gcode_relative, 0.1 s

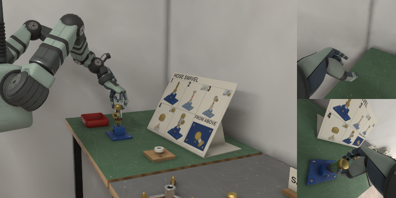R 507 -93 136, 0 -1 -100, 52 -85 1, 32, tips 13 16 105, 20 60 106, 5 60 106, -9 34 56. L 688 190 198, 47 -40 -78, -65 -76 0, 34, tips 13 -7 105, 13 -71 105, 5 -37 63, -9 -34 55. Base. Camera -289 -1190 442, 65 73 -20, 75 -66 1

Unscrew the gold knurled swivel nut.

T1 G91 G1 X-0.4 Y-0.7 Z0.2 A-0.1 B0.1 C0.2 S14.0
T1 M100 (thumb) 1.0 12.3 -4.0
T1 M100 (index) 0.0 -6.9 -1.0
T1 M100 (middle) 0.0 -6.2 -1.9
T1 M100 (ring) 0.0 0.0 -2.6
T2 G91 G1 X0.0 Y0.0 Z0.0 A0.0 B0.0 C0.0 S34.3
